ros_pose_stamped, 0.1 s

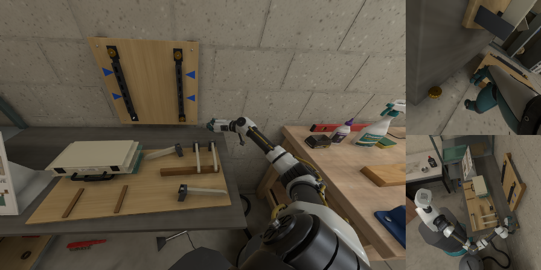R 600 -541 92, 91 -33 -23, 30 94 -18, 44, tips 14 17 124, 24 76 125, 7 77 125, -10 40 66, -21 39 60. Base. Head -37 36. Camera 98 -58 557, 61 -48 -63, -59 -80 4
pose: {position: {x: 0.5995, y: -0.5413, z: 0.0921}, orientation: {x: 0.065, y: 0.782, z: -0.162, w: 0.598}}
gripper: {position: 0.0443}
thumb: {thumb_x: 0.0145, thumb_y: 0.0169, thumb_z: 0.1242}
index: {index_x: 0.0241, index_y: 0.0759, index_z: 0.1253}
middle: {middle_x: 0.0066, middle_y: 0.0765, middle_z: 0.1250}
ring: {ring_x: -0.0098, ring_y: 0.0403, ring_z: 0.0659}
little: {little_x: -0.0210, little_y: 0.0389, little_z: 0.0596}
base: {forward: 0.0000, left: 0.0000, turn_left: 0.000}
head: {pan: -0.639, tilt: 0.620}

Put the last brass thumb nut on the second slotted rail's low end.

pose: {position: {x: 0.5867, y: -0.5541, z: 0.0820}, orientation: {x: 0.126, y: 0.789, z: -0.130, w: 0.588}}
gripper: {position: 0.0442}
thumb: {thumb_x: 0.0145, thumb_y: 0.0170, thumb_z: 0.1242}
index: {index_x: 0.0241, index_y: 0.0760, index_z: 0.1250}
middle: {middle_x: 0.0064, middle_y: 0.0762, middle_z: 0.1248}
ring: {ring_x: -0.0099, ring_y: 0.0404, ring_z: 0.0658}
little: {little_x: -0.0207, little_y: 0.0388, little_z: 0.0596}
